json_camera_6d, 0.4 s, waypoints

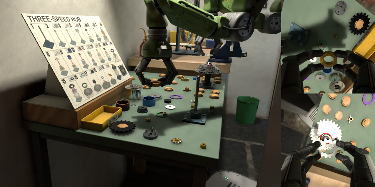R 319 -196 1118, -1 95 31, -99 2 -10, 37, tips 19 -25 146, 18 27 146, -18 27 146, -18 -28 146. L 49 -26 761, -1 96 29, -99 3 -14, 23, tips 18 21 130, 18 -18 131, -18 -17 131, -18 20 131. Base. Camera 1111, 1 -95 -30
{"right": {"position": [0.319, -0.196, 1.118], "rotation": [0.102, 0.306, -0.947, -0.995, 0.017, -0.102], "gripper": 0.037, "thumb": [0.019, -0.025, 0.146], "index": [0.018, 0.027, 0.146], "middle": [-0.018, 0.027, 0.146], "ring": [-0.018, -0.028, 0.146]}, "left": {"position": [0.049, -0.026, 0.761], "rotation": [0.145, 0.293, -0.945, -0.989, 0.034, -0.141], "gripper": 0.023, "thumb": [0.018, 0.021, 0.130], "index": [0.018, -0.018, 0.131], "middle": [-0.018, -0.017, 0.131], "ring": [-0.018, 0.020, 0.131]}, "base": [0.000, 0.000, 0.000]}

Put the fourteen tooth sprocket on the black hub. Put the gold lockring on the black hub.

{"right": {"position": [0.326, -0.171, 1.110], "rotation": [0.102, 0.297, -0.949, -0.995, 0.022, -0.100], "gripper": 0.022, "thumb": [0.019, -0.019, 0.144], "index": [0.018, 0.015, 0.143], "middle": [-0.018, 0.016, 0.143], "ring": [-0.018, -0.015, 0.143]}, "left": {"position": [0.012, -0.053, 0.846], "rotation": [0.523, 0.263, -0.811, -0.852, 0.147, -0.502], "gripper": 0.008, "thumb": [0.018, 0.016, 0.128], "index": [0.018, -0.009, 0.126], "middle": [-0.018, -0.009, 0.126], "ring": [-0.018, 0.010, 0.126]}, "base": [0.000, 0.000, 0.000]}
